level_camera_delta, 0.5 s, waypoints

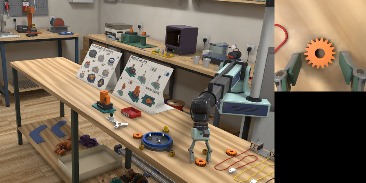R 311 689 1164, 2 93 -36, -100 0 -7, 62. Base. Camera 707, 2 32 95, 100 -5 0

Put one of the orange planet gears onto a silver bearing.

R500500500500500500460
